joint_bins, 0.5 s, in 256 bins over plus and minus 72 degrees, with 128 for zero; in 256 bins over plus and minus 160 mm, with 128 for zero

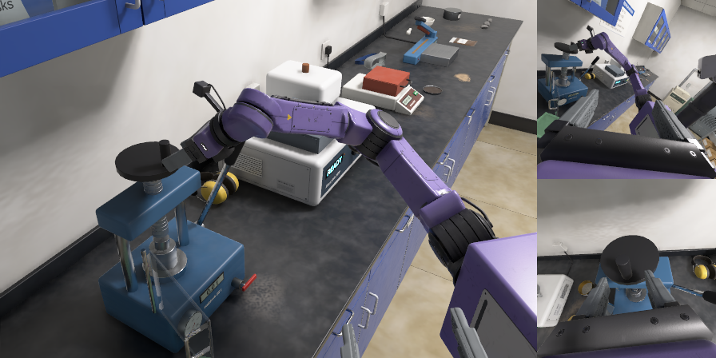R joints 150 71 56 96 38 96 24, 572 -510 487, 66 -46 -60, -57 -82 0, 62. L joints 158 48 46 97 55 -87 142, 391 81 613, -28 -95 -14, -93 24 26, 94. Torso joints 822. Camera 592 343 1003, -19 -80 -57, -97 23 1

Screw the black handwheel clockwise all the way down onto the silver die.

120 123 129 115 134 117 128 168 128 128 128 128 128 128 128 255 128
